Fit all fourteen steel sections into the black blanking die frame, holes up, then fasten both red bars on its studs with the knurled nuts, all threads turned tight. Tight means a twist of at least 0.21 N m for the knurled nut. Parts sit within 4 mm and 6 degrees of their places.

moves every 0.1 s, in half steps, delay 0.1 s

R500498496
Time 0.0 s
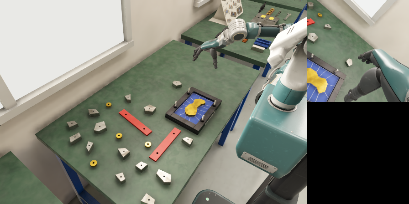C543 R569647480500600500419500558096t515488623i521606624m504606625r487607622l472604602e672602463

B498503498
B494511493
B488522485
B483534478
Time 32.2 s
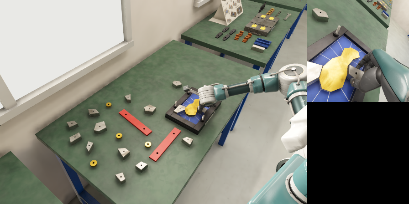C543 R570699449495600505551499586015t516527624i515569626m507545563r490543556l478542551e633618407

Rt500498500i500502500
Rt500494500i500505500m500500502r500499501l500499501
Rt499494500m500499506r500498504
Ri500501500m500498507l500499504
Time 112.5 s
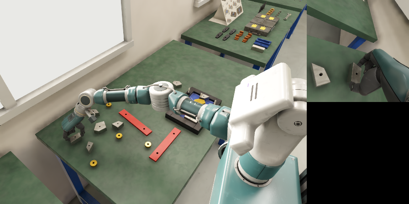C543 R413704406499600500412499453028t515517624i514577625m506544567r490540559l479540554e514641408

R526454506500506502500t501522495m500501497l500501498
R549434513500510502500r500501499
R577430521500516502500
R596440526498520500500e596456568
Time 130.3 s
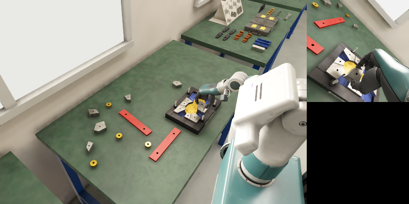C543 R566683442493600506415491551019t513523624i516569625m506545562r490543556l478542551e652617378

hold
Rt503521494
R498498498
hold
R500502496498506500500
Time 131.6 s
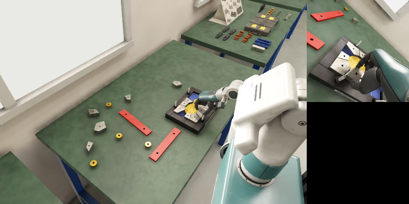C543 R566694442492600505419490558019t515523624i516570625m506545562r490543556l478542551e652619380

R494510500
R498508498
R502502494
R504500494
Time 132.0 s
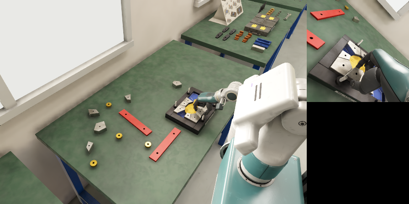C543 R565696442492600505419490558019t515523624i516570625m506545562r490543556l478542551e651620381

R502502494
R500506496t505521495
R500508498
R500510500
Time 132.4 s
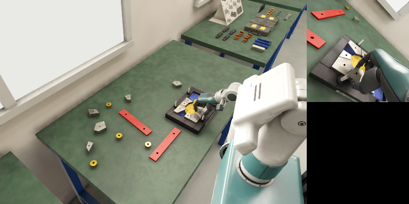C543 R566697442491599505419490558019t514524624i516570625m506545562r490543556l478542551e651620381

R500508498
R500506498t502511498i500489498
Rt501500500i499500500
Rt500499500i500501500
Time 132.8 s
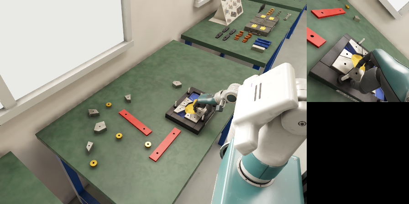C543 R566698442492600505419490558019t514524624i516571626m506545562r490543556l478542551e651621382

R498500496t501498500i501501500
Rt500497500i501501500
Rt500497500i500501500
Rt500493500i499504499m500499504r500498504l500499503
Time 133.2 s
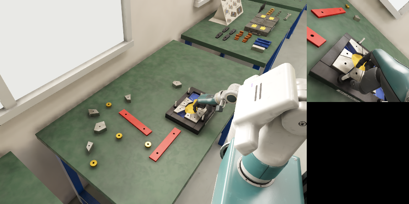C543 R566699442492600505419490558022t515522624i516574626m506545562r490543556l478542551e651621382

Rt501493500m500498507r500499503
Rt501494500i499502500m500498507r500498506l501498506
Rt501496500m500500506r500499504l500499503
Ri500499500m500501505l500500503
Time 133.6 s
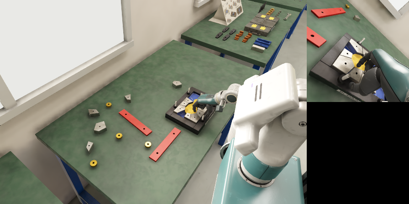C543 R566699442492600505419490558029t515516624i515578625m506543569r490541560l478540555e651621382

Rr500500502l500500502
Rm500500502r500500502
Rt500499500r500500502
Rt500500501r500500502l501500501
Rr500500502
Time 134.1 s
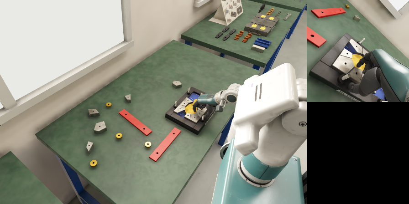C543 R566698442492600505419490558030t515515625i515577625m506543574r490540565l478540559e651621382

Rt500497500i500504500
Rt500494500i500506500l500499501
Rt500493500
hold
hold
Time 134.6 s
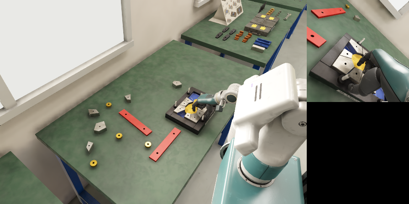C543 R566698442492600505419491558037t515511625i515582625m506543574r490540566l478539560e651621382

R500494498
R500484498
R498470498t500500499e503492492
R496462498t500502500e503490492
R496466498e502492494
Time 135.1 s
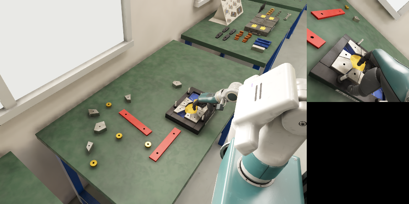C543 R566695442492600505419491558039t515509625i515582625m506543574r490540566l478539560e651619380

R496476498t500502500
R498486500
R498494500
R498500498
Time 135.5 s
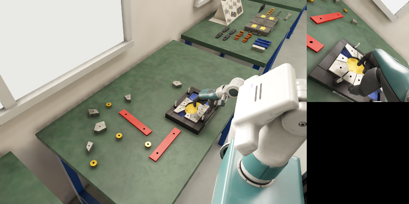C543 R566690442492600505419490558037t515511624i515582625m506543574r490540566l478539560e652618379

hold
R496498498t500497500i500503500
R494488498t500494500i500506500
R488476497
R468470494500494498500
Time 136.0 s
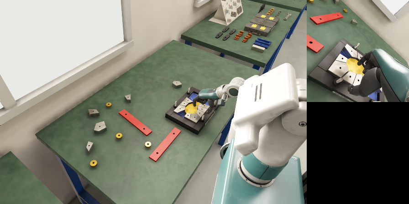C543 R566689442492600505419490558041t515509624i515586625m506543574r490540566l478539560e652617379

R441472492500490498500
R413482487500486498500e470508566
R395494485498482498500e457518585
R385500483498480498500e448522593
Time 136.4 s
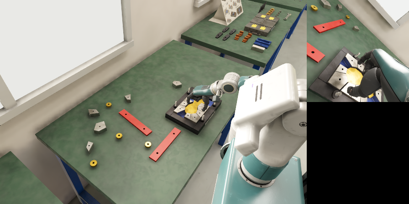C543 R555684440493600504415491553045t515506624i515588625m506543574r490540566l478539560e648616386

R383500483500480498500
R385500481500480498500
R386498479500480498500
R386498479500480498500
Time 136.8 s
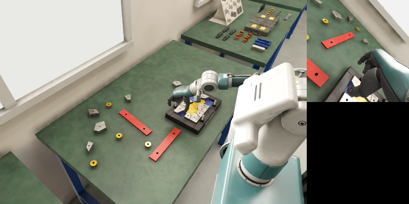C543 R532684437494600502409493540045t515506624i515588625m506543574r490540566l478539560e635620406

R385500481500480500500
R387500481500478500500
R387500481500478498500
R386498479500480498500
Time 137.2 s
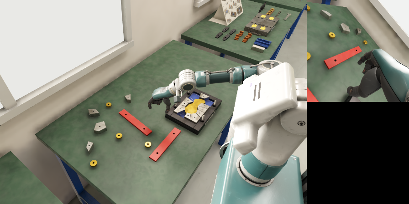C543 R508684433495600501404495526045t515506624i515588625m506543574r490540566l478539560e615623422

R386498479502480500500
R389498481502480500500
R391498481502480498500e387508525
R390498479500480498500e385504517
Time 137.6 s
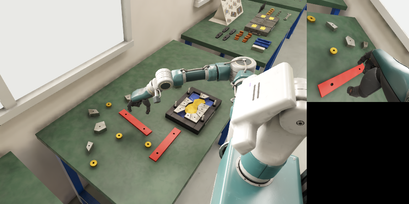C543 R485684430496600500401496511045t515506624i515588625m506543574r490540566l478539560e592626431

R388500479500480500500e386500509
R389510481500480500500e384512499
R391520481502480500500e383518491
R399540480502482500500e387524483
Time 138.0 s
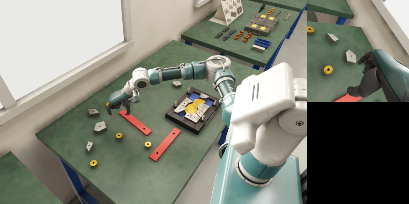C543 R461684426498600499400498496045t515506624i515588625m506543574r490540566l478539560e567627433

R407548484502484500500e396528476
R433542486500488500500e427522479
R459530491502492500500e451522483
R484512497e477514491
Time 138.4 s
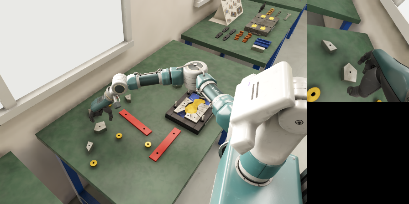C543 R442693423500600499401500485045t515506624i515588625m506543574r490540566l478539560e547631429

Re492506497
R502500498500500502500
hold
hold
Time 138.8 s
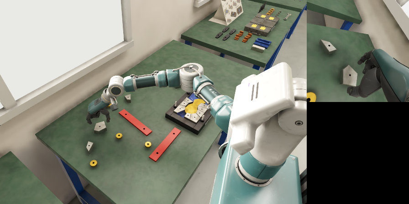C543 R439695423499600500401499483045t515506624i515588625m506543574r490540566l478539560e544633428

R504508498
R506518496
R504530496
R502534496
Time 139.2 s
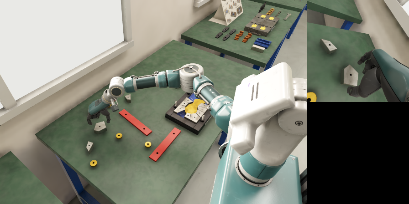C543 R440697423499600500401499483045t515506624i515588625m506543574r490540566l478539560e544634428

R502532498
R502524498
R502512496
hold
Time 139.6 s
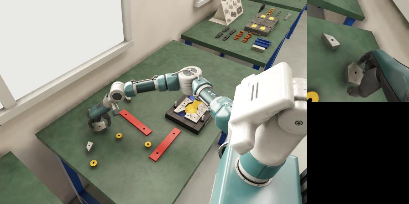C543 R440704423499600500401499483045t515506624i515588625m506543574r490540566l478539560e544637428

hold
Rt500504500i500497500
Rt500506500i500495500
Ri500495500
Rt500504500i500495500
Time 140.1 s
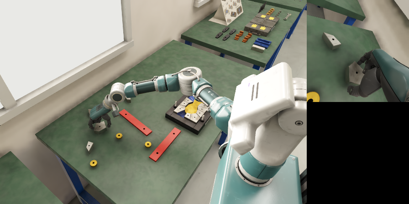C543 R440704423499600500401499483040t515509624i515585625m506543574r490540566l478539560e544637427

Rt500504500i500495500
Ri500495500
Rt500503500i499500500
R502498498t500499500i500501500
Rt501508499i501491499m500500499r500500499l501501499
Rt501518497i502480497m500500497r500500497l501500497
Rt501525495i502474495l501500497
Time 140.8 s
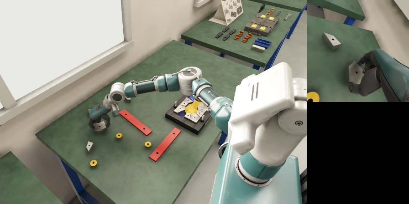C543 R440704423499600500401499483031t515515624i515580625m506544574r490540565l479539559e544637427

Rm500500497r500500497l501500497
Rt502525495i503473495m500500497r500500497l501500497
Rm500500497
Rm500500497r500500497l500500498
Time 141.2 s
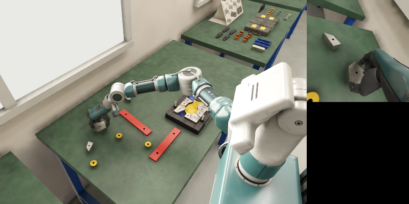C543 R440704423499600500401499483030t515516624i515579625m506544569r490540561l479539555e544637427

hold
R504490498i503474494m500500497r500501497l500501498
R506480500500498498500
R516458505m500500497r500501498l500501498
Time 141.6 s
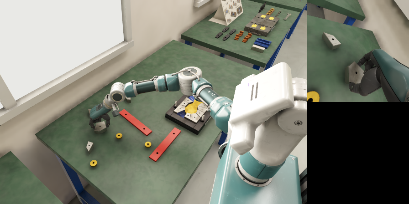C543 R440704423499600500401499483030t515516624i515578626m506544566r490541558l479540553e544637428

R531438510500496500500
R553420521500494502500e555468521
R568416528498492500500t502526494m500501499r499501499l500501499e567464520
R578426535498490500500
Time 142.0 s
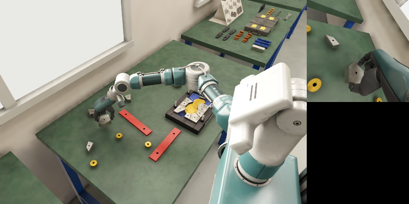C543 R448692426499600500402499480030t515516624i515578625m506544564r490541557l479541551e551632430

R582440535498490498500
R586462537500490498500
R584474537498490498500
R586488537498490498500
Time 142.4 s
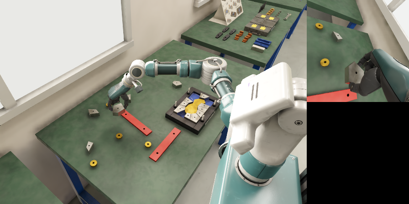C543 R465682434500600499404499473031t515516624i515578625m506545563r490542556l478541551e567628433

R584492537498490500500
R586496537500490500500
R584494537500490498500
R586496535498488498500
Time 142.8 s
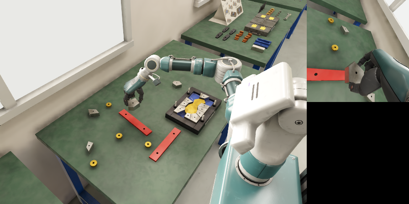C543 R483681443500600499406499466031t515516624i515578625m506545563r490542556l478541551e582627433

R584494537498490498500
R586496537498490498500
R584496537500490498500
R584496537500490498500
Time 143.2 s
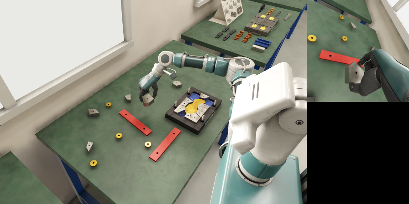C543 R500681451501600497409500459031t515516624i515578625m506545563r490542556l478541551e593626431

R584494537500490498500
R586494537498490500500
R586494535498490500500
R586496535500490498500
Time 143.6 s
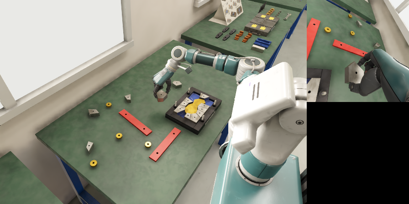C543 R518681459501600497412499452030t515516624i515578625m506545563r490542556l478541551e602624428

R584496537500490498500
R584496537498490498500
R584496537498490498500
R586494535500490498500
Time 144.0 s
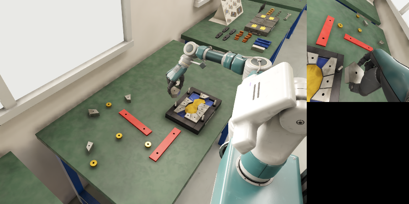C543 R535681467502600496416500446030t515516624i515578625m506545563r490542556l478541551e607623426

R586494535500490498500
R586494535500490498500
R582496535500490498500
R574500531500490498500
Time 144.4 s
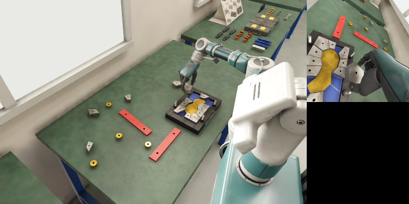C543 R553681475503600496420500440030t515516624i515578625m506545563r490542556l478541551e609622425

R562504524500492498500
R545504515
R529504508500498498500
R512500501
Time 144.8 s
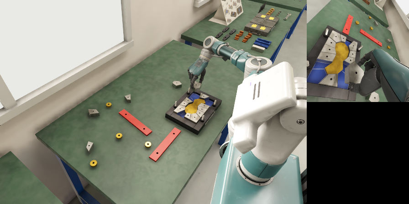C543 R565683481504600496422500437031t515516624i515578625m506545563r490542556l478541551e608622426

hold
hold
hold
hold
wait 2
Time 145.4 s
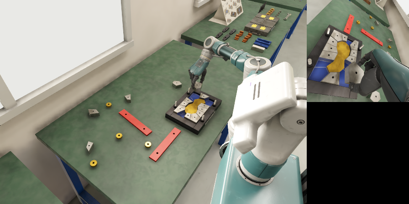C543 R566683481504600496423501437030t515516624i515578625m506545563r490542556l478541551e607623426

R502496494
hold
hold
hold
R500502496
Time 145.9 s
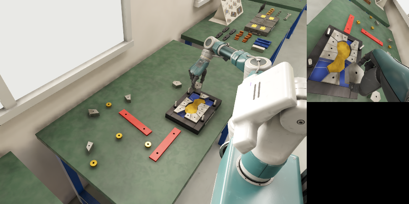C543 R566683481504600496423501437030t515516624i515578625m506545563r490542556l478541551e607622426

R498512494
R498532494
R500544496
R502538496
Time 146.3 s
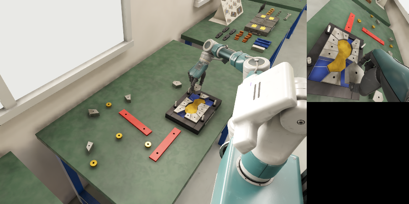C543 R565689481504600496423501436030t515516624i515578625m506545563r490542556l478541551e607623426

R502522496
R504512496
R506510494
R506508494
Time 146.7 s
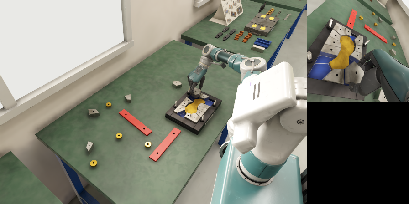C543 R566694481504600496423501437031t515516624i515578625m506545563r490542556l478541551e605624427

R502504496500498500500
R500500500
R500496502
R502496502
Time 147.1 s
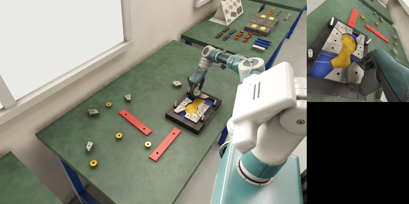C543 R566696481504600496423501436030t515516624i515578625m506545563r490542556l478541551e604625428

R502500498
R502504494
R502506494
R502504494
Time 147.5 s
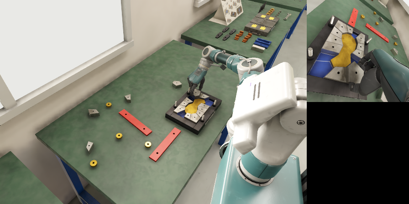C543 R566697481504600496423501436030t516516624i515579625m506545563r490542556l478541551e603625428

R500504494t500519496i502480496r500501500
Rt500507499i501493499
Rt500499500i500501500r500499500
Rt500499500i500501500r500499500
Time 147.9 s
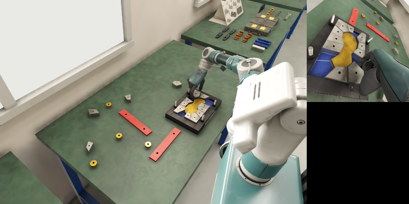C543 R566698481504600496423501436032t515515624i515579625m506545563r490542556l478541551e603625428

Rt500499500i500502500
Rt500498500i500502500
Rt500494500i500505500m500500502r500500501l500499501
Ri500503500m500499506r500499504l500499503
Rt500497500i500502500m500500506r500501505
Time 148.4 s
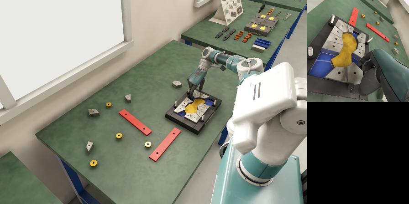C543 R566698481504600496423501436037t515512624i515583626m506545563r490541556l478541551e603625428

Rm500500506r500499506l501499506
Rm500500505r500499505l501500504
Rm500499504r500498505l500500503
Rr500500505l500500502
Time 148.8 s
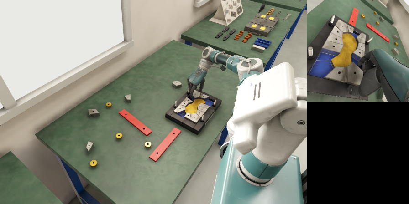C543 R566698481504600496423501436041t515508624i515585626m506544572r490540563l479540557e603625428

Rm500500501r500501505
hold
R500498496r500501502l501499501
R500488496
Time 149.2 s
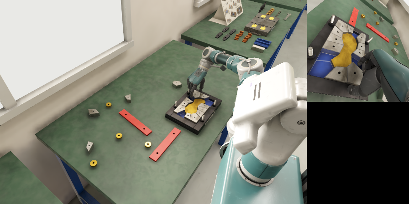C543 R566698481504600496423501436040t515508624i515585626m506543574r490540568l478540559e603625428

R500472496500502500500t500503500i500498500r500500499
R492452495500506500500t500505500i500495500r500500497
R477440489500512500500t500505500
R449448483500522500500t500504500i500496500
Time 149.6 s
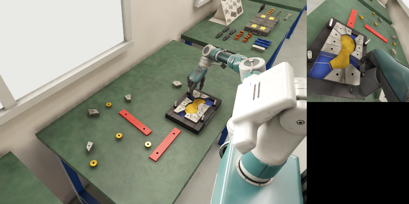C543 R565693481504600496422501437037t515511624i515582626m506544574r490540568l479539559e605624427

R425466479502534500500i500497500r500500499
R402484476502542500500t500510499i501489499m500500498r500500498l500501498
R394492473502548502500t500501500i500498500m500500501r500500499l500501500
R388498471502550502500i500503500m500500501l500500501
